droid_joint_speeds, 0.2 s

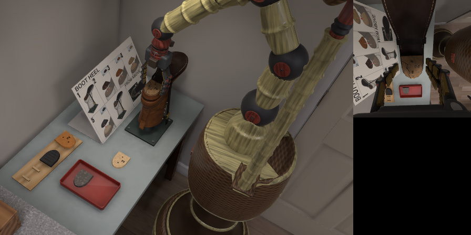R joints 9 -3 31 114 1 38 -95, 446 -64 300, 0 1 -100, -100 10 0, 83. Torso joints 246. Camera 101 928 1372, 14 -63 -76, -90 -39 16

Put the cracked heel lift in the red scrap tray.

[0.00, 0.00, 0.00, 0.00, 0.00, 0.00, 0.00, 0.67, 0.000]
